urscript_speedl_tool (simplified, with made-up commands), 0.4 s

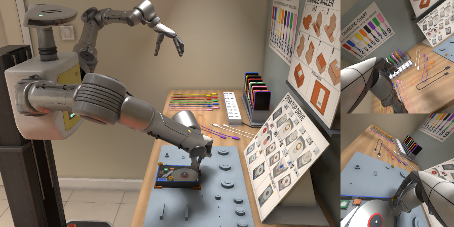R 87 610 1002, 2 100 3, 55 -4 83, 1, tips 18 38 122, 19 62 124, 7 49 68, -11 46 60. L -18 326 1559, 0 100 0, -100 0 9, 104, tips 9 10 133, 25 -112 135, 6 -113 135, -11 -113 131. Base. Camera 662, -1 38 92, 100 2 0

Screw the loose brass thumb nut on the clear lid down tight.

right: speedl(in_tool([0.000, 0.003, -0.003, 0.00, 0.08, -1.95]), a=5)
right: rq_move(241)
right: set_thumb([-0.002, -0.009, 0.000])
right: set_index([-0.002, 0.010, 0.000])
right: set_middle([0.000, 0.000, 0.000])
right: set_ring([0.000, 0.000, 0.000])
left: speedl(in_tool([0.001, 0.001, -0.001, 0.00, 0.00, 0.00]), a=5)
left: rq_move(0)
left: set_thumb([0.000, 0.000, 0.000])
left: set_index([0.000, 0.000, 0.000])
left: set_middle([0.000, 0.000, 0.000])
left: set_ring([0.000, 0.000, 0.000])
set_base([0.000, 0.000, 0.000])
